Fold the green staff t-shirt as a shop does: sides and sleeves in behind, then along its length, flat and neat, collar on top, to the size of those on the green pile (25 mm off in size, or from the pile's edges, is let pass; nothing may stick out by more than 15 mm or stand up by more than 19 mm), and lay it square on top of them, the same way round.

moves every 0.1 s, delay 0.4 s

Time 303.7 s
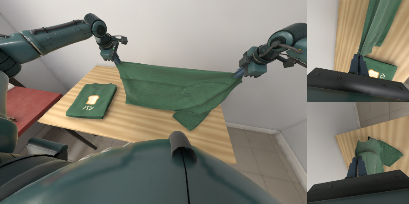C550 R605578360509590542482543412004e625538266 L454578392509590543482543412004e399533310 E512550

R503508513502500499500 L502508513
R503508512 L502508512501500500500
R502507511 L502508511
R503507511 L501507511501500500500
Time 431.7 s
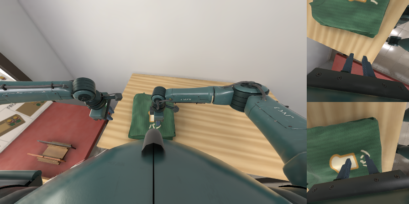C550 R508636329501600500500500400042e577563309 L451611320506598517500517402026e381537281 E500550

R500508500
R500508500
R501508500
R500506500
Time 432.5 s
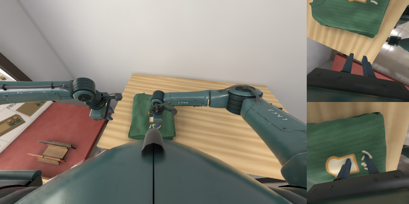C550 R508643330501600500500500400042e576566308 L451611320506598517500517402026e380537281 E500550

R500497500
R500493500
R500490500
R500489500
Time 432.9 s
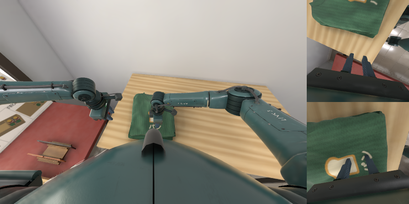C550 R508644330501600500500500400042e575567308 L451611320506598517500517402026e380537281 E500550

R500488500
R500488500e502491503
R500489500
R500490501
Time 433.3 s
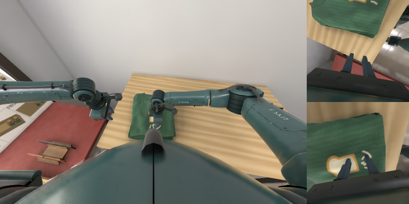C550 R508641329501600500501500400042e576565308 L451611320506598517500517402026e380537281 E500550

R500494503
R500498508
R499500523
R498501539
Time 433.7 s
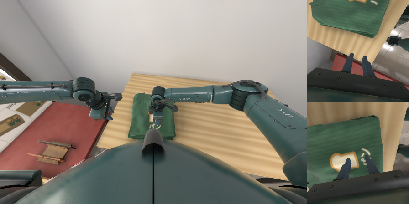C550 R508636330501600500500500400042e577562309 L451611320506598517500517402026e380537281 E500550

R497502548
R497503549
R498503535
R499504519
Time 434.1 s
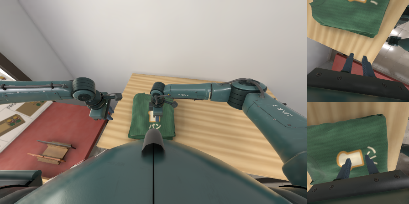C549 R507634337501600500500500400042e575561310 L451611320506598517500517402026e380537281 E500550

R500505508
R500506503
R499508500
R499509500
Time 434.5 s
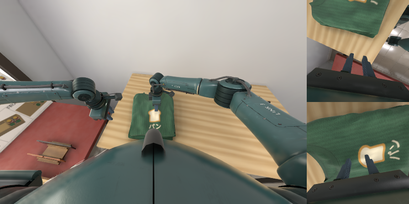C550 R507635354501600499500499400042e565561312 L451611320506598517500517402026e380537281 E500550

R500509500
R501508500
R500507500
R500507500
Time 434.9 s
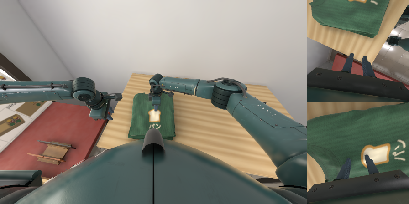C550 R506638355501600500500500400042e563562311 L451611320506598517500517402026e380537281 E500550

R500507500
R500506500
hold
hold
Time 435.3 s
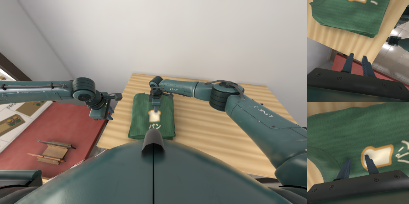C550 R506642356501600500500500400042e562564311 L451611320506598517500517402026e380537281 E500550

hold
R500499499
R500497499
R500495500
R500493500
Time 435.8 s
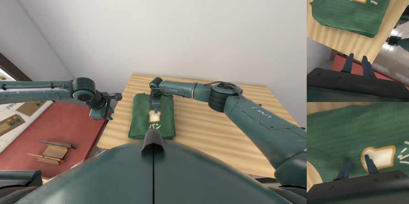C549 R506643356501600500500500400042e561565311 L451611320506598517500517402026e380537281 E500550

R500490500
R500488500
R500487500
R500486500
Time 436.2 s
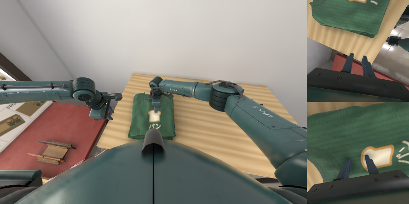C550 R506642356501600500501500400042e561564311 L451611320506598517500517402026e380537281 E500550

R501485500
R501483499
R503482496
R505482493
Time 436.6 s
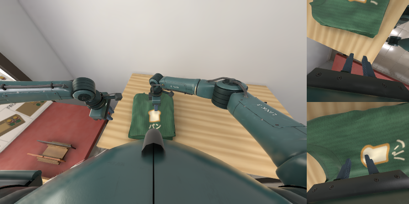C550 R506636355501600500500500400042e563562311 L451611320506598517500517402026e380537281 E500550

R507481490
R509481487
R511482486
R511483485
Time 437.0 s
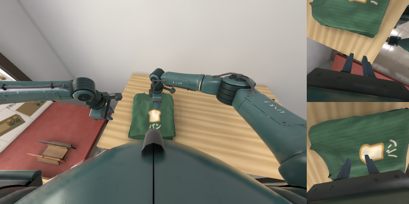C550 R507629354501600500500500400042e566558312 L451611320506598517500517402026e380537281 E500550

R511484486
R509486488
R508489489
R506491491
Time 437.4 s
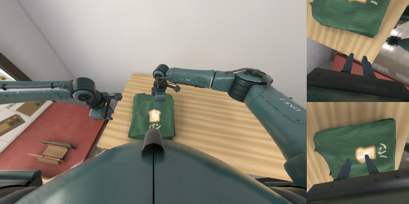C550 R511621349500600500500500400042e574554312 L451611320506598517500517402026e380537281 E500550

R503495495
hold
hold
hold
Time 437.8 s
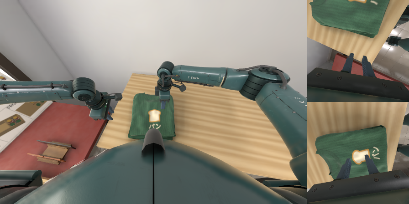C550 R515615343501600500500500400042e581551311 L451611320506598517500517402026e380537281 E500550

R500500500
R502500501 L503501500
R506500503 L508504501499500501500
R509500505 L512506502
R511500507 L515508503498500501500
R513500507 L517509503498499500503e516501519
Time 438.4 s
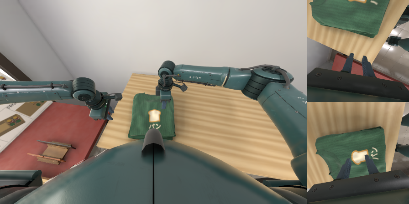C550 R516614342501600500500500400042e583550311 L451611320506598517500517402026e380537281 E500550

R514500508 L519510502498499500500
R515501508 L520510502498500501500
R516501509 L522511502497500501500
R517501509 L522512503497500501500
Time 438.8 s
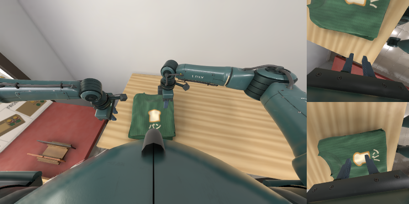C550 R519614344501600500500500400042e585550310 L456613321505599516500516401026e385538286 E500550

R518501510 L522513503497500501500
R517501510 L522513503496500501504
R517501510 L522513502496500501500
R516502510 L521513501497500501503
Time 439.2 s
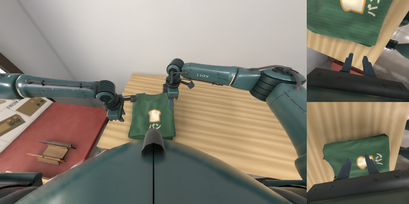C549 R526614348500600500500500400042e589550309 L465618322503599512500512401029e393540295 E500550

R515502509 L520514501497500501500
R514502509 L518514501496500501500
R513502509 L517513500e519507508
R513503509 L516512500499500500500e518505507
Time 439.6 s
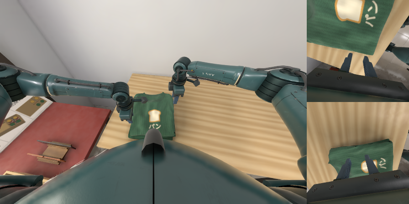C550 R534615353500600500500500400042e592549307 L475624323502600506500506400033e404544303 E500550

R512504508 L515512500
R511505508 L512511500
R510506508 L507511500
R510506507 L503510500
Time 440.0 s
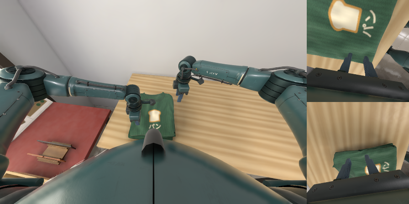C550 R540616357500600500500500400042e594550306 L483630323500600501500501400035e413549307 E500550

R509506507 L501509500
R508507506 L500509500
R506507505 L500509500
R505506505 L500508500
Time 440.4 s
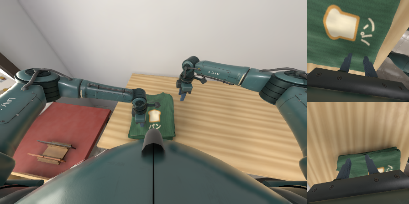C550 R545618360500600500500500400042e594550306 L488635323500600500500500400035e419552309 E500550

R504505505 L500507500
R503505504 L499506500
R503505503 L499505500
R502504502 L500505500
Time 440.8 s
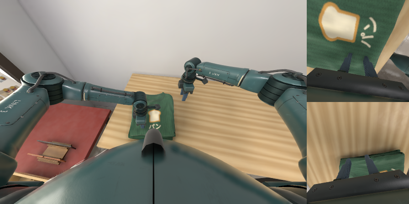C550 R549621363501600500500500400042e594552305 L489639323500600500500500400035e420554309 E500550

R501504502 L500505500
R501503502
hold
hold
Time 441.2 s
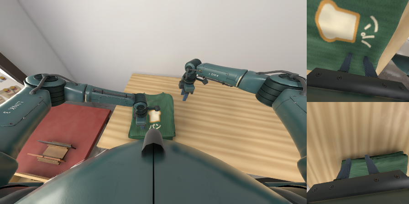C549 R550623365501600500500500400042e593553306 L488642323500600500500500400035e420556309 E500550

hold
L500498500
L500494500
L500491500
L500488500
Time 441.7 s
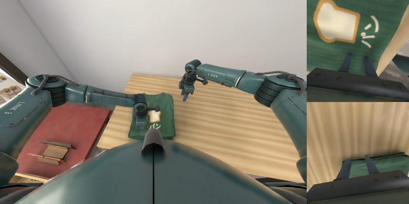C549 R551624365501600500500500400042e593553306 L489643323501600500500500400035e420556309 E500550

L500487500
L500487500
L501488501
L500491501
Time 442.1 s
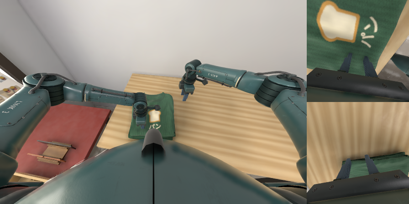C550 R551624365501600500500500400042e593553306 L489640323500600500500500400035e420555309 E500550

L498496506
L496499515500500500496
L493501527e501496501
L490502537500500500497
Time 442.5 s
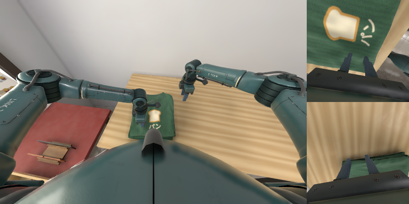C550 R551624365501600500500500400042e593553306 L489634323500600501500501400035e419552309 E500550

L490502536
L492503527
L496504515
L499506505
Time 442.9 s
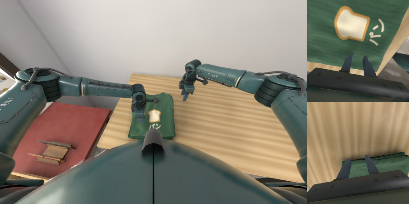C549 R551624365501600500500500400042e593553306 L486634332500600500500500400029e419551309 E500550

L500507500
L500509500
L500509500
L500509500
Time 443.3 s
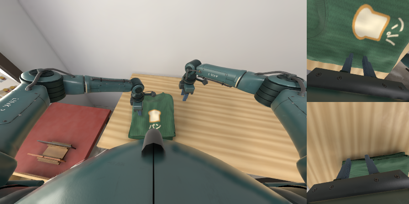C550 R551624365501600500500500400042e593553306 L484636342500600500500500400029e421552309 E500550

L500508500
L500508499
L500507500
L500506500
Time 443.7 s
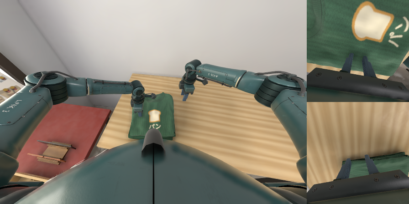C550 R551624365501600500500500400042e593553306 L484639342500600500500500400029e421554309 E500550

hold
hold
hold
L500499500
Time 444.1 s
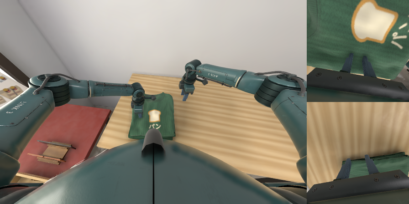C549 R551624365501600500500500400042e593553306 L484642342500600500500500400029e422556309 E500550

L500496500
L500493500
L500490500
L500488500e498489502
L500487500e498489502
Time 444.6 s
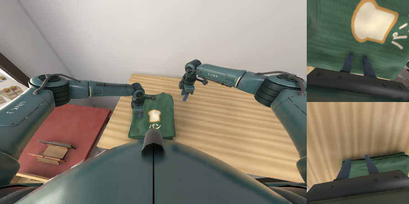C549 R551624365501600500500500400042e593553306 L484642342500600500500500400029e422557309 E500550

L500485500
L500484500
L499483501
L497484503
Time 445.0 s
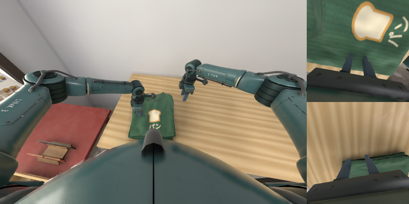C550 R551624365501600500500500400042e593553306 L484638342500600501500501400029e421553309 E500550

L493484505
L490484507
L488485509
L486486509
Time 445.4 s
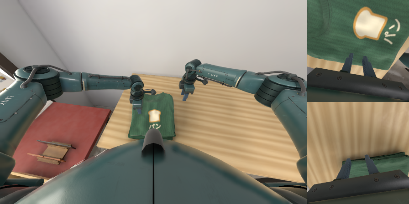C549 R551624365501600500500500400042e593553306 L483631342500600501500501400029e420550310 E500550

L486487510
L487489509499500499500
L489491508
L492493506
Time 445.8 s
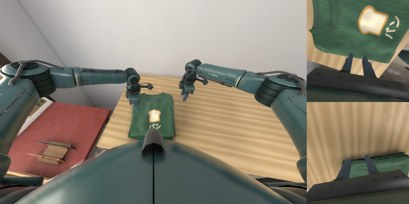C549 R551624365501600500500500400042e593553306 L479624346500600501500501400029e416546309 E500550

L496496503
hold
hold
R496501502 L500502504
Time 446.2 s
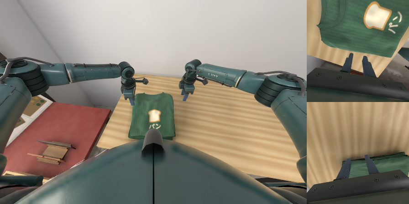C550 R551624365501600500500500400042e593553306 L473619349501600500500500400029e413544308 E500550

R492502504 L500504509
R489504505 L501506512
R488504506 L502507514501500500503e513501506
R487505507 L502507516e513502505
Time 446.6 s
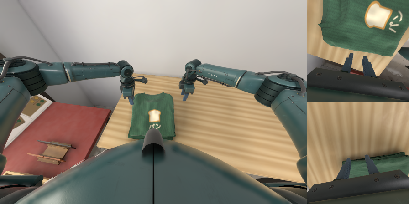C550 R551624365501600500500500400042e593553306 L473618350501600500500500400029e412543307 E500550

R485506508 L502507517500500500505
R483506509 L502509518
R483507509 L502511519
R483507509 L502510519
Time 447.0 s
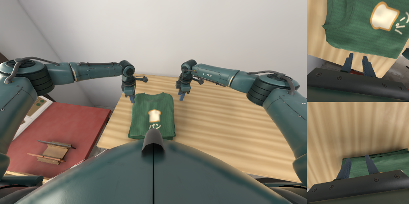C550 R546625368501600500500500400042e588554308 L473621356500600500500500400032e416545309 E500550

R484508508 L502511517501500500505
R485509507 L502511516
R487509507 L501512515
R490509506 L501511512
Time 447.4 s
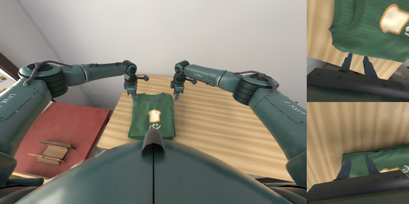C550 R539629372501600500500500400042e579556310 L474626364501600499500499400034e423548311 E500550

R492509504 L501511508500500501503
R495509502 L500511505
R497510501 L500511502
R499510501 L500511501
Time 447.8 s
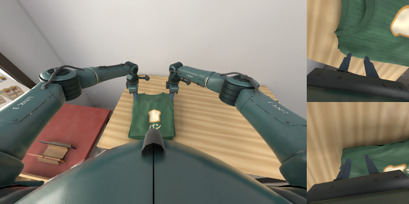C550 R532633375501600499500499400042e569558312 L475631371501600500500500400039e431553312 E500550

R499509501 L501510500
R500509500 L500509500
R500509500 L500509500
R499509500 L500508500
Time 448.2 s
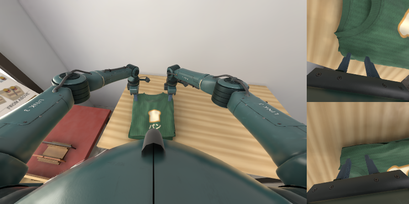C550 R530637376501600499500499400042e563561312 L475636373500600500500500400042e437557312 E500550

R499508500 L500507500
R500507500 L500507500
R500506500 L500506500
R500505500 L500505500
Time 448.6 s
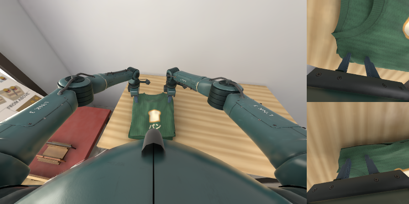C550 R530641376501600500500500400042e560563311 L476640373500600500500500400042e439559311 E500550

R500504500 L500504500
R500503500
hold
hold
